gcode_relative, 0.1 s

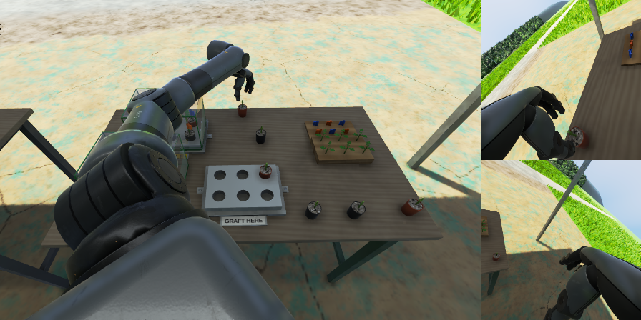R 513 -304 1319, 0 0 -100, 100 0 0, 96, tips 17 -13 122, 29 106 123, 6 107 125, -18 107 121. L 597 668 933, 0 0 -100, -97 -26 0, 52, tips 17 -12 124, 27 -80 124, 6 -81 124, -13 -40 67. Base. Head 52 50. Camera 98 60 1446, 40 50 -77, 78 -62 0

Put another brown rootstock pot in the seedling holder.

T2 G91 G1 X-0.3 Y1.5 Z-6.8 A0.0 B0.0 C0.0 S52.1
